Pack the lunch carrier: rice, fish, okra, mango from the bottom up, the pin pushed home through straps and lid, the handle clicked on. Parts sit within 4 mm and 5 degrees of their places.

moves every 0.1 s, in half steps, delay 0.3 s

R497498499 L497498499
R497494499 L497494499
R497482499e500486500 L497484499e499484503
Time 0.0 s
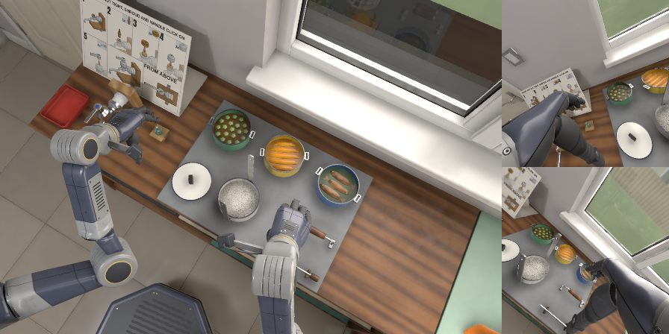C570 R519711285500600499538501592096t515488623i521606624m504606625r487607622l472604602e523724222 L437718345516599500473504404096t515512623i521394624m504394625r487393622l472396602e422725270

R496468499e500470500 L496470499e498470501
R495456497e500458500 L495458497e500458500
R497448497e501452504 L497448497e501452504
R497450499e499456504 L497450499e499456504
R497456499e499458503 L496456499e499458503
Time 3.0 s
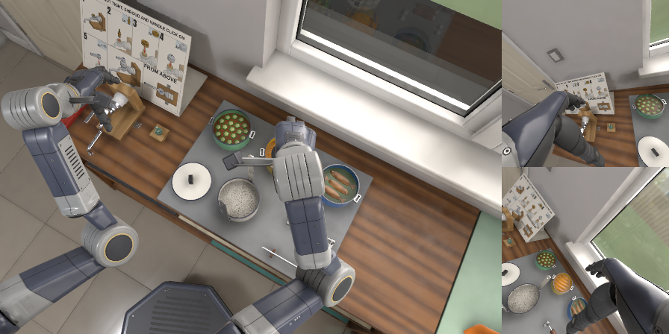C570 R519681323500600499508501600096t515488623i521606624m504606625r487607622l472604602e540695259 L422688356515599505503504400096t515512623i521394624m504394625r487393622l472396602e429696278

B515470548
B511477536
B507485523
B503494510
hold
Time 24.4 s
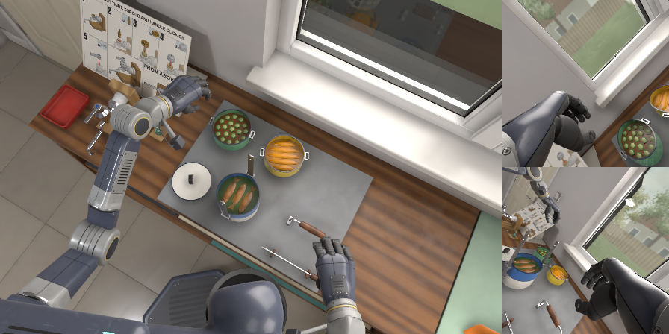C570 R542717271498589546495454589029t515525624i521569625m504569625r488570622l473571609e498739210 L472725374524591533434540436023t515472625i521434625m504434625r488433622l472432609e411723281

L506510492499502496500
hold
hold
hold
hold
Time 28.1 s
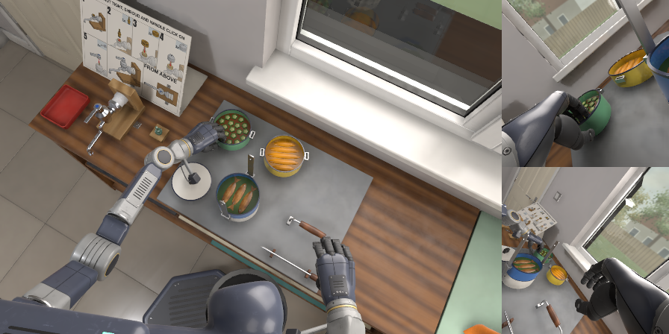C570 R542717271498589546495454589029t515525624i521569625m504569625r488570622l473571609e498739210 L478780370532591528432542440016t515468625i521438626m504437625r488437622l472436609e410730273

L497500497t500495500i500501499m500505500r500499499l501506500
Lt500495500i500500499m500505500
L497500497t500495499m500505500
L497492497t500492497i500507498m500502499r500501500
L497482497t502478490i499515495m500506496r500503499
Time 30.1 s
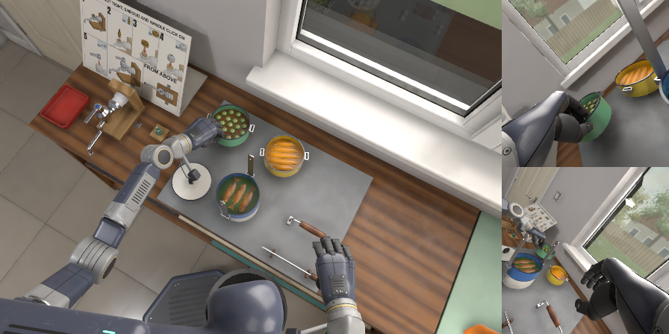C570 R542718272498589545495454589029t515525624i521569625m504569625r488570622l473571609e498739210 L478768368530591530435542437000t517456623i522443626m505446625r488441621l473448610e408732271

L518412457502474499500
L518412457502472499500
L520412456502472499500
L520412456504474499500
L519412454504474501500
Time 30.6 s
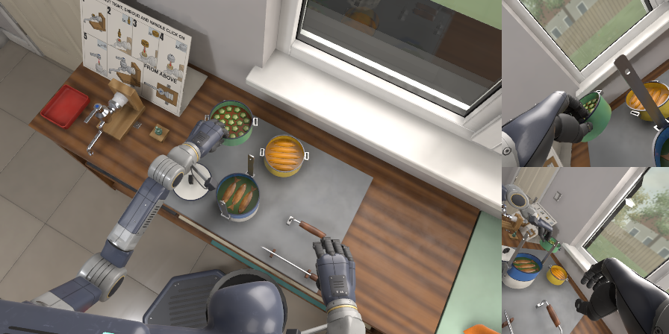C570 R542717271498589546495454589029t515525624i521569625m504569625r488570622l473571609e498739210 L483746357523590536450543425000t517457623i522443626m505446625r488441621l473448610e412737262

L521412454503474501500
L522414451502472499500
L526426448503470501500
L526440444503468501500
L528458441503466501500
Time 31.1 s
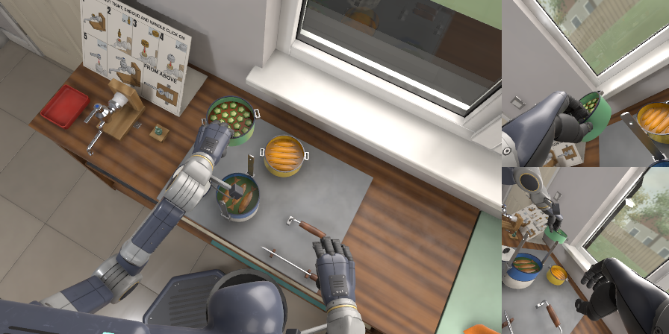C570 R542717271498589546495454589029t515525624i521569625m504569625r488570622l473571609e498739210 L488722346513589543472545415000t517457623i522443626m505446625r488441621l473448610e422734261

L527472439503466501500
L528484441503466501500t501467481i498525488
L528492441503464501500
L528496441503464501500
L528498441503466501500
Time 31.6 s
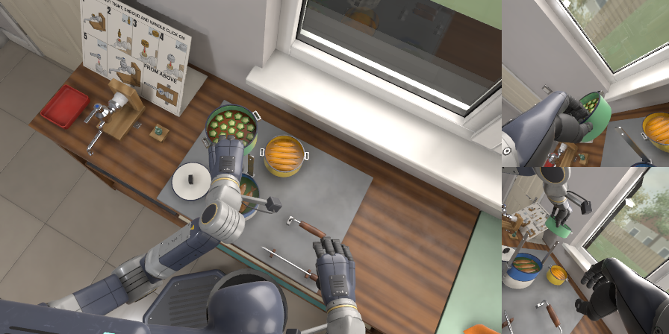C570 R542717271498589546495454589029t515525624i521569625m504569625r488570622l473571609e498739210 L495710331499589546499546411000t517456623i522443626m505446625r488441621l473448610e437727260

L525500444503468501500
L515500462503478501500
hold
L497498497
L496498499501500502500
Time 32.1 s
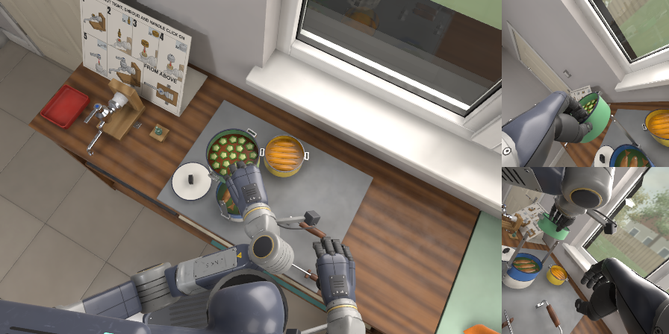C570 R542717271498589546495454589029t515525624i521569625m504569625r488570622l473571609e498739210 L502710316484588545528547417000t516456623i519443626m504446625r488442621l473448610e451717254

hold
R499500498
hold
L497498499 B499499500
L492498500 B498497500
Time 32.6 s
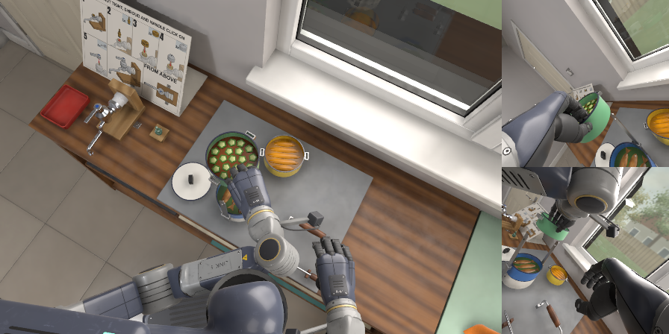C570 R542717271498589546495454589029t515525624i521569625m504569625r488570622l473571609e498739210 L502710316483588544529547417000t516456623i519443626m504446625r488442621l473448610e451716254

L487496504t500468482i500525488 B496496500
L485496505 B494494500
L483496505503500501500 B493493500
L480496508 B492491500
L474498512 B491490500
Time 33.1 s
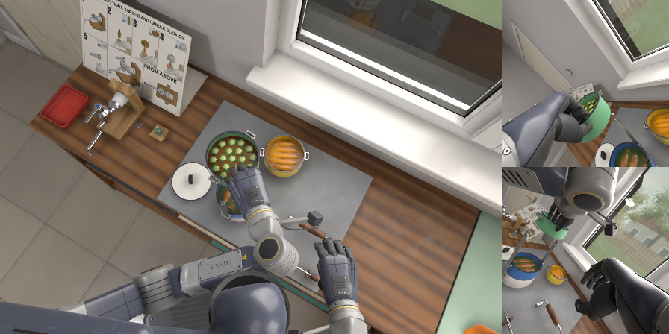C570 R544718270498589546495454589029t515525624i521569625m504569625r488570622l473571609e500739209 L502711316483588544529547417000t516457623i521443626m505446625r488441621l473448610e452717254

L473498513 B490490500
L473496513 B490490500
L473496513 B490489500
L473498513 B490489500
L475496514 B490489500
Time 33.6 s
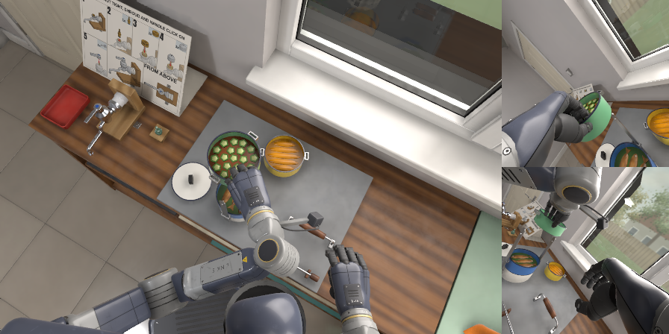C570 R549718267498589546495454589029t515525624i521569625m504569625r488570622l473571609e504739206 L502711316483588545528548417000t516457623i521443626m505446625r488441621l473448610e454720252

L476496512 B491490500
L478496509 B492491500
L481498508 B493493500
L483498507 B494494500
L487498504 B496496500
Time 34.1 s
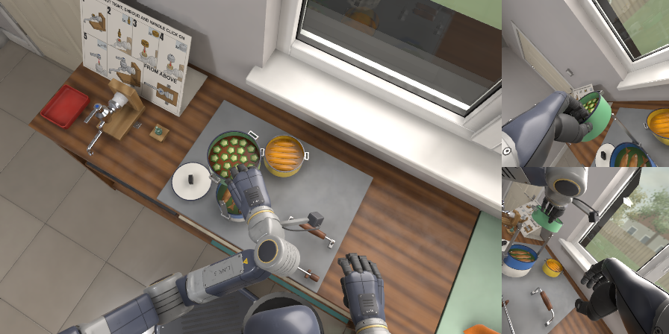C570 R556718262498589546495454589029t515525624i521569625m504569625r488570622l473571609e511739201 L502711316483588545528548417000t516457623i521443626m505446625r488441621l473448610e456723249

L492496500 B498497500
hold
hold
hold
hold
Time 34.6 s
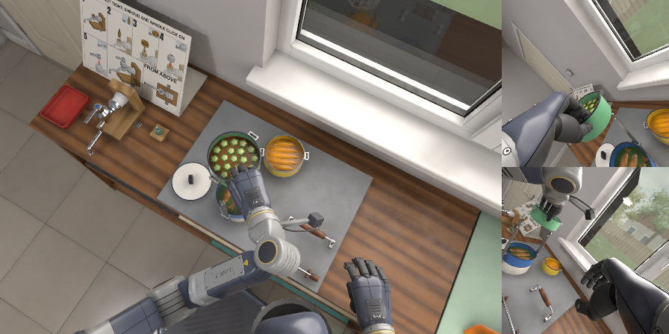C570 R559718260498589546495454589029t515525624i521569625m504569625r488570622l473571609e515739199 L502710316483588545528548417000t516457623i521443626m505446625r488441621l473448610e458724248

hold
L500498494
L505504484503492501500
L511510474504484499500t499468483
L513514469504480499500
L513512469503482501500e524488482
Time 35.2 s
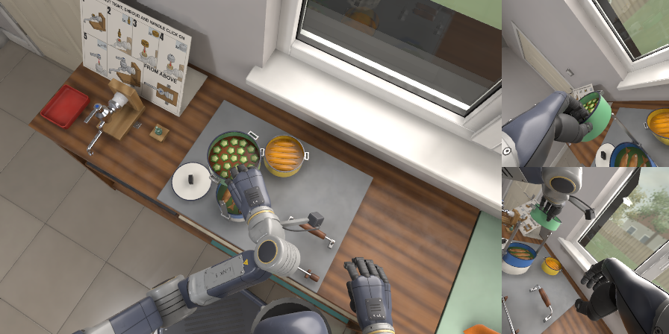C570 R559718260498589546495454589029t515525624i521569625m504569625r488570622l473571609e515739199 L502711315483588545529548417000t516457623i522443626m505446625r488441621l473448610e459724247

L506506479503490501500e518492484
hold
L497498497
L497498499500500500500
L499500498
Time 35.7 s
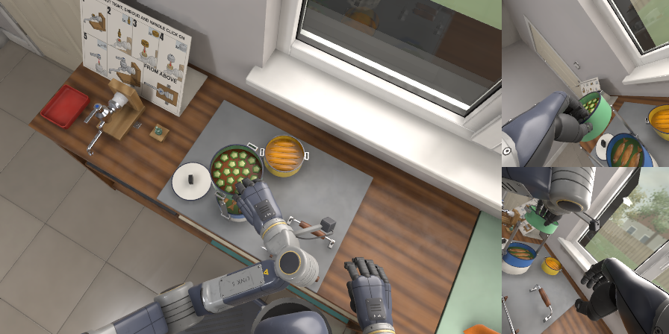C570 R559718260498589546495454589029t515525624i521569625m504569625r488570622l473571609e515739199 L505714309477587543540549423000t516457624i522443626m505446625r488441621l473448610e463722244

L499516498500498500500e503506489
L497534499502496499500e502512479
L497544499502496499500
L497540499
L497524499
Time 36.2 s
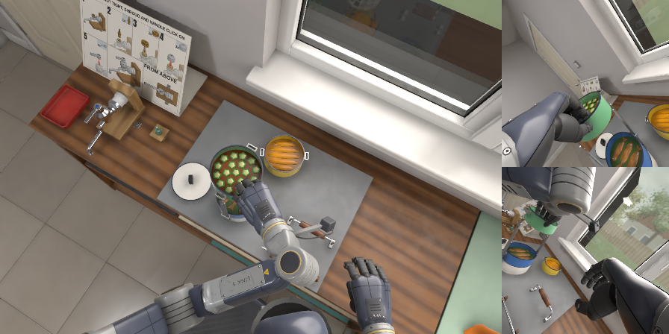C570 R559718260498589546495454589029t515525624i521569625m504569625r488570622l473571609e515739199 L505716309477588542541548422000t516457624i522443626m505446625r488441621l473448610e463722243

hold
hold
L499496496
hold
L499498496502502499500
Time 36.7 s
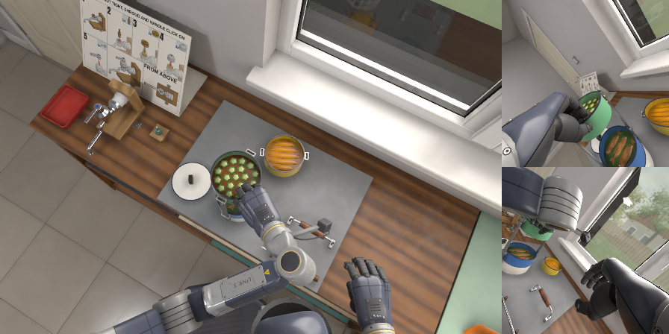C570 R559718260498589546495454589029t515525624i521569625m504569625r488570622l473571609e515739199 L505725310477588542543548423000t516457624i522443626m505446625r488441621l473448610e461725240

L498500494
L498504494
L499508496
L499512498
L497512497
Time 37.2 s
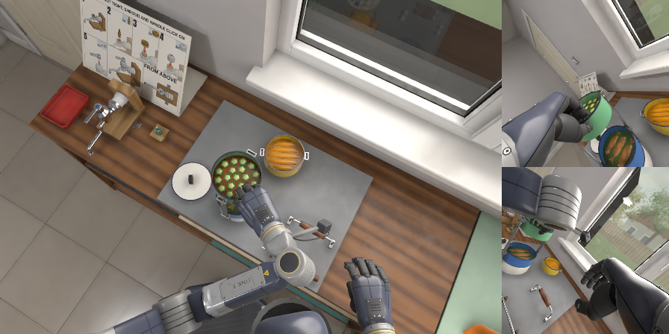C570 R559718260498589546495454589029t515525624i521569625m504569625r488570622l473571609e515739199 L505725309478588542542548423000t516457624i522443626m505446625r488441621l473448610e461726240

L497506497
hold
hold
L499514498
L499534498
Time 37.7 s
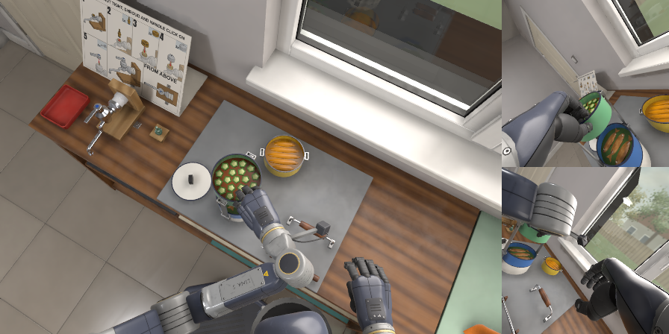C570 R559718260498589546495454589029t515525624i521569625m504569625r488570622l473571609e515739199 L505728309478588542542548423000t516457624i522443626m505446625r488441621l473448610e460727240

L497550497
L497556499
L499558498
L499558498502498499500
L499556496
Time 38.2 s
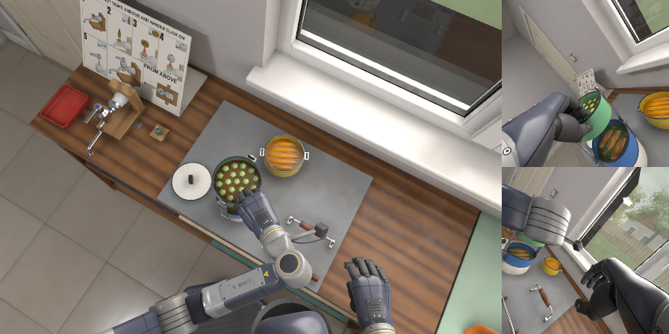C570 R559718260498589546495454589029t515525624i521569625m504569625r488570622l473571609e515739199 L505737309478588542542548423000t516457624i522443626m505446625r488441621l473448610e458729238

L499550496
L497536499
L497520499
L497508497
hold
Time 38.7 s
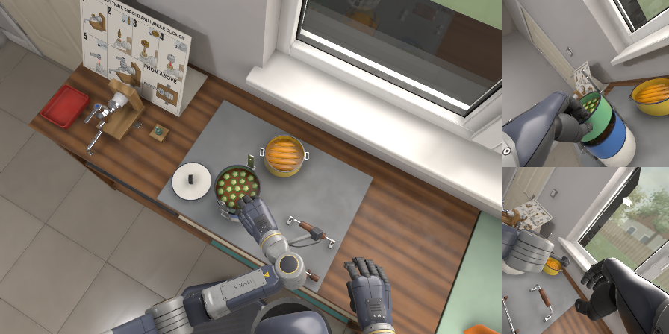C570 R559718260498589546495454589029t515525624i521569625m504569625r488570622l473571609e515739199 L505752309477588542543548424000t516457624i522443626m505446625r488441621l473448610e456731237

L499498498t498469482r500505498
hold
Rt500503500i500497500m500497500r500497500l500497500 L499500498498500501500t498476488i498519491m500508496r500504499
Rt501507499m500499500 L497498499t499491497i499507498m500503499r500501500
Rt500503500i500498500m500498500 Lt500501500i501499500m500499500r500499500l500499500
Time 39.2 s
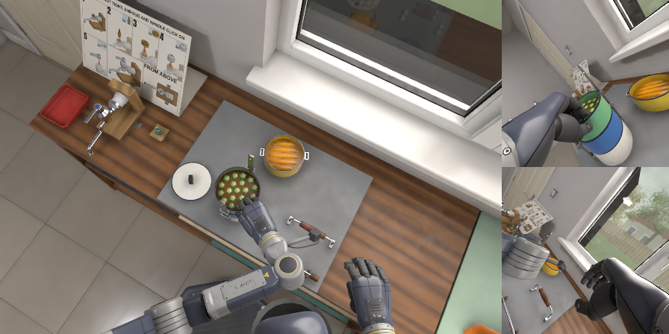C570 R559718260498589546495454589029t515525624i521569625m504569625r488570622l473571609e515739199 L505755309478588543543548424000t516457624i522443626m505446625r488441621l473448610e455731237

Rt501507498i500497499m500498499 Lt501502500i503498500m500498500r500498500l500497500
Rt501515496i500492498m501495499 L497500499502500499500t500503500i501497500m500497500r500496500l500496500
Rt500501500i500499500m501500500 Lt500504500i501497500m500496500r500496500l500495500
Rt500503500i500498500m500499500 Lt499512500i500491500m500492500r500491500l500486500
Rt499490503i500504502m500501501 Li500494499r500495500l499488500
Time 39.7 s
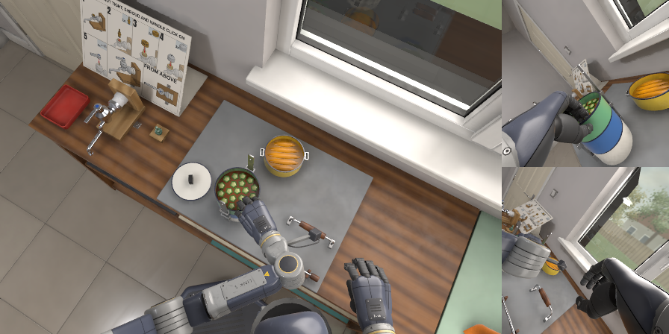C570 R559718260498589546495454589021t515530624i521566625m504567625r488567622l473569609e515739199 L505755309477588542543547423002t516459624i521441626m504444625r488439621l473447609e456731237

Ri500503501 Lt499507500i500498499r500499500l501490500
Li500501500r500503500l500497500
Rt500497500 L499494498l500499500
L499470498l500501500
R496500501 L497442499t500504500i500496500m500496500r500497500l500497500
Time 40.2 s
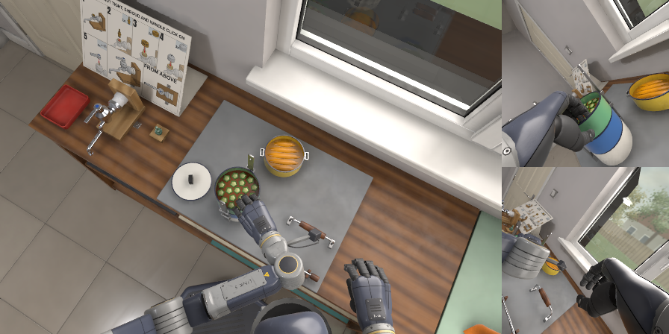C570 R559718260498589546495454589019t515531624i521565625m504565625r488567622l473569609e515739199 L505755309478588542543548423021t515471624i521434625m504436625r488432621l472433609e455731237

R491512518e487500500 L491418499500504500500r500496500
R485526538500498500500e474498498 L484402501500510500500
R476538558e464502513 L467398508500518500500
R472544572499498498500e462506525 L452404513500528500500
R470548578499498498500e468496504 L436420516498540501500
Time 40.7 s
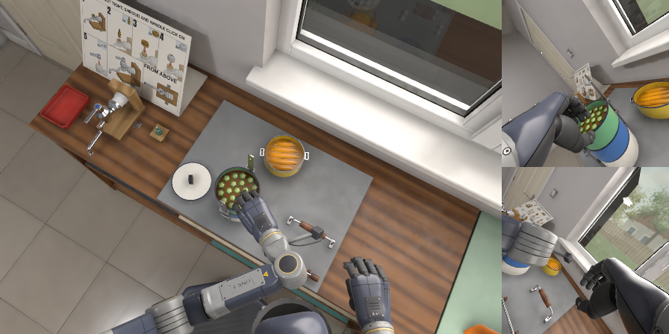C570 R558719262498589546495454589023t515528624i521566625m504565625r488567622l473569609e513739199 L505744309478588542542548423027t515474624i521432626m504432625r488432621l473430609e456731238

R470550578500498500500e480488483 L422436520499548503500
R470552578500498500500e496490480 L416456520501552502500
R470552578499498498500e508494487 L416474520500554500500
R470552578499498498500e518500497 L414488520500554500500
R471550580e521506508 L415496522500554500500
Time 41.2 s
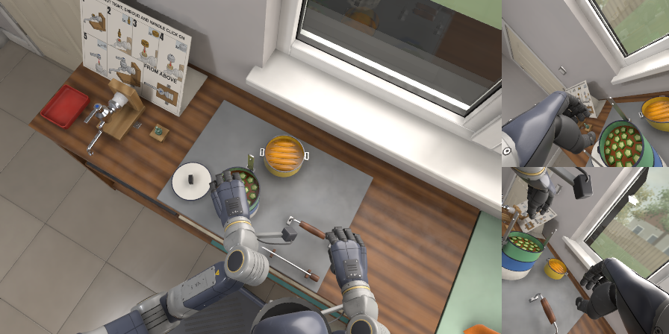C570 R551732282496589545493455589023t515528624i521566625m504565625r488567622l473569609e505739200 L491720314492589546516546413029t515475624i521431626m504431625r488430621l473429609e445737239

R471550580500498500500e524510518 L417500522500554500500
R472552580e523514528 L417502522500554500500
R472552580499498498500 L417502522500554500500
R471552580499496498500 L419502521500554500500
R471552580 L421502522500554500500
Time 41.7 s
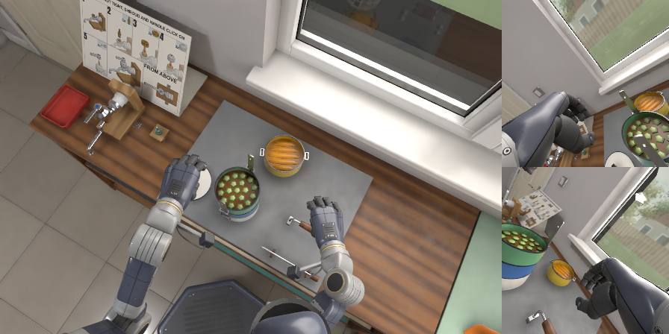C570 R544746304495590543491457590023t515528624i521566625m504565625r488567622l473569609e510740201 L469717320515589543471546416029t515475624i521431626m504431625r488430621l473429609e427744235

R472552578500498500500 L423500522499554498500
R472552578 L434498516499546498500
R471550576500498500500 L449498512500534500500e485472553
R477542562 L474500504500520500500
R483530545 L494498500
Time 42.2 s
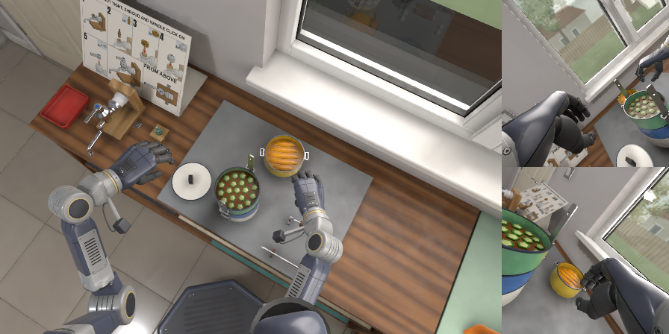C570 R535762329494591542488458590023t515528624i521566625m504565625r488567622l473569609e515746217 L445718328535589529431546443029t515475624i521431626m504431625r488430621l473429609e417739251

R491516524
hold
hold
R499498498500498500500
hold
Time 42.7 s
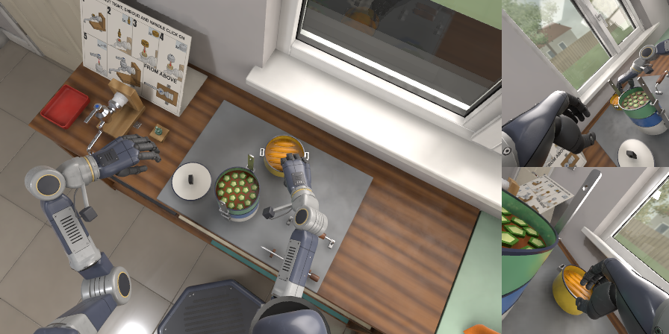C570 R531771342494591542487458590023t515528624i521566625m504565625r488567622l473569609e516747225 L440718329539589524425546452029t515475624i521431626m504431625r488430621l473429609e417736255

hold
hold
hold
R501498497 L501500496
R502498499
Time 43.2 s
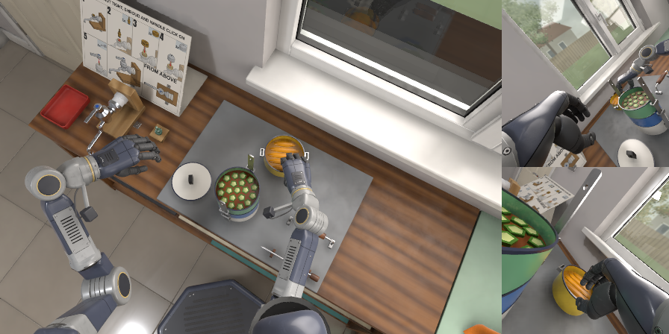C570 R531771342494591542486458590023t515528624i521566625m504565625r488567622l473569609e516747226 L440718329539589524425546452029t515475624i521431626m504431625r488430621l473429609e417736255

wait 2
R499500498
hold
R499506498
R499522496
R497530497
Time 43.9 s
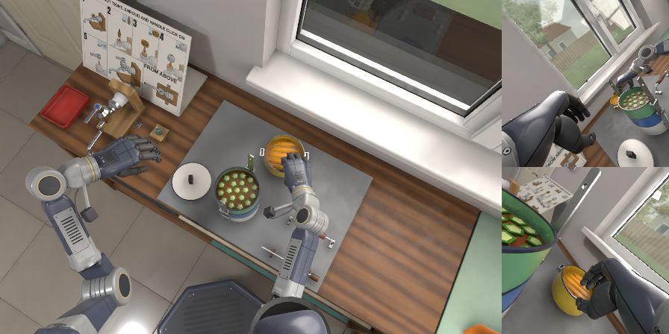C570 R531771343494591542486458590023t515528624i521566625m504565625r488567622l473569609e516747226 L441718329539589524425546452029t515475624i521431626m504431625r488430621l473429609e417737254

R497530499
R499524498
R499520498
R499512498
R499504498
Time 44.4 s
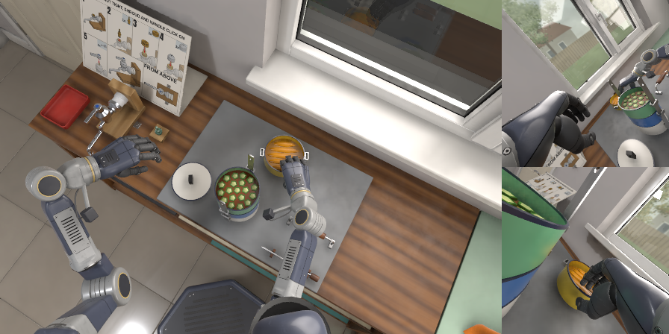C570 R531778343494591542486458590023t515528624i521566625m504565625r488567622l473569609e516747225 L441718329539589524425546452029t515475624i521431626m504431625r488430621l473429609e417737254

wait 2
Rt500504500i500495500m500495500r500495500l500495500
hold
Rt500504500i500495500m500495500r500495500l500495500
Rt500504500i500494500m500495500r500495500l500494500
Ri500495500m500495500r500495500l500494500
